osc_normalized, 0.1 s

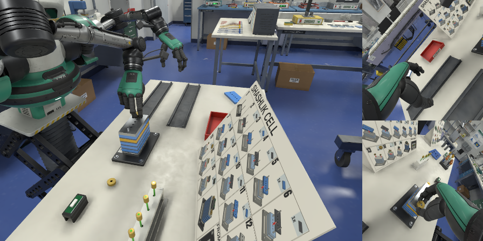R 416 24 119, 0 0 -100, 35 -94 0, 16, tips 17 32 125, 23 63 125, 6 63 125, -10 40 63, -21 39 57. L 413 323 183, 1 -1 -100, -98 20 -1, 77, tips 15 -1 124, 24 -93 126, 6 -93 125, -10 -40 66, -21 -39 60. Base. Camera 776 -516 496, -30 78 -54, 93 36 0

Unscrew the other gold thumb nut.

[0.002, -0.001, 0.000, -0.003, 0.010, 0.316, 0.99, -0.002, 0.009, -0.006, 0.000, 0.000, 0.000, 0.002, -0.010, -0.005, 0.000, 0.000, -0.008, 0.000, 0.007, -0.001, 0.000, 0.000, 0.000, 0.000, 0.000, 0.000, -0.61, 0.000, 0.000, 0.000, 0.000, 0.000, 0.000, 0.000, 0.000, 0.000, 0.000, 0.000, 0.000, 0.000, 0.000, 0.000, 0.000, 0.000, 0.000]
